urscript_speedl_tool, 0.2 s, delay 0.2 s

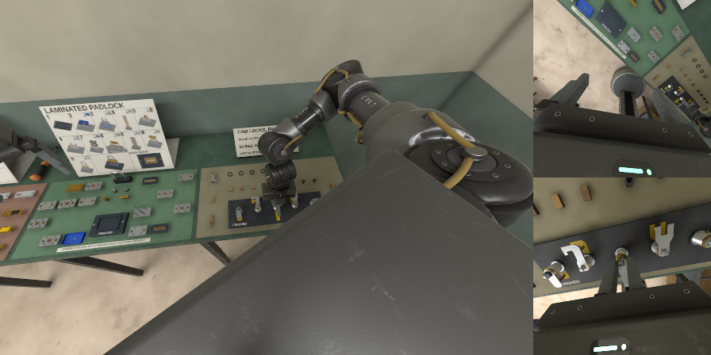R 40 679 317, 0 100 0, 99 0 13, 17. L -477 338 203, 0 100 0, 81 0 58, 110. Head -36 58. Camera 744, 0 85 53, 100 0 0

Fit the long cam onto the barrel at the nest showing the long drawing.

speedl(in_tool([0.000, 0.000, 0.003, 0.00, 0.00, 0.00]), a=5) # right
rq_move(234) # right
speedl(in_tool([0.000, 0.000, 0.000, 0.00, 0.00, 0.00]), a=5) # left
rq_move(0) # left
set_head([0.00, 0.00])
